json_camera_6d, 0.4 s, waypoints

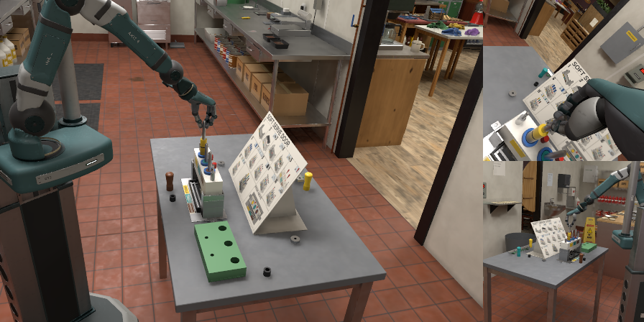R -133 -131 1430, -3 86 51, 88 -22 42, 3, tips 16 37 124, 22 56 126, 5 54 125. Base. Camera 1714, 7 -87 -49
{"arm": {"position": [-0.133, -0.131, 1.430], "rotation": [-0.474, -0.465, 0.748, 0.880, -0.217, 0.423], "gripper": 0.003, "thumb": [0.016, 0.037, 0.124], "index": [0.022, 0.056, 0.126], "middle": [0.005, 0.054, 0.125]}, "base": [0.000, 0.000, 0.000]}

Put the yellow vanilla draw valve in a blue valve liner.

{"arm": {"position": [-0.134, -0.121, 1.436], "rotation": [-0.474, -0.465, 0.748, 0.880, -0.217, 0.423], "gripper": 0.000, "thumb": [0.018, 0.049, 0.120], "index": [0.021, 0.046, 0.122], "middle": [0.005, 0.052, 0.124]}, "base": [0.000, 0.000, 0.000]}
